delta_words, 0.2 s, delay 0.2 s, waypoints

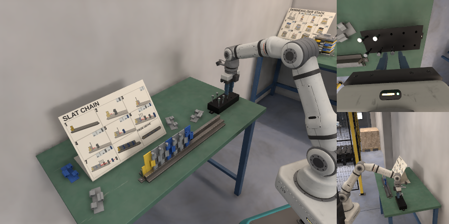R 299 679 1119, 0 100 0, 74 0 68, 30. Base. Camera 782, -4 58 81, 100 6 0

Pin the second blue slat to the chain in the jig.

R down 9 tipaway 1 B501500500
